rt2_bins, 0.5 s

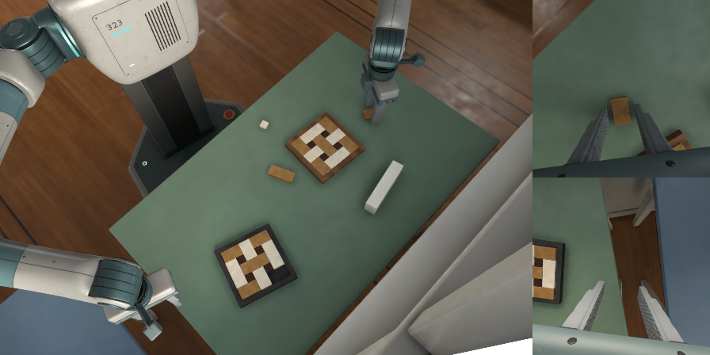R 654 -288 112, 0 0 -100, -10 -99 0, 57. L 478 435 25, 1 0 -100, 94 -34 1, 45. Base. Camera 951 -109 1096, -40 16 -90, 54 84 -8

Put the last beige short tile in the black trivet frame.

0 128 128 128 128 128 128 141 128 129 126 128 129 128 164 128 128 128
